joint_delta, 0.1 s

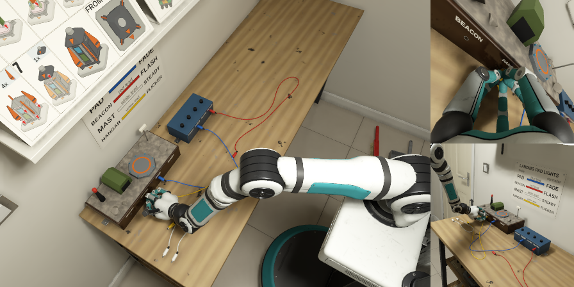R joints -29 78 78 45 -43 78, 763 246 50, 88 -8 -48, -14 -99 -10, 7, tips 0 -10 145, 10 -3 145, 5 8 145, -7 12 146, -13 -6 146. Torso joints 873. Base. Camera 265 502 1190, 31 -44 -84, -85 -52 -4

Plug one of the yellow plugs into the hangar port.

R503505486498498498493t500502499i496501498m498497498r503493496l507504496 B500500500
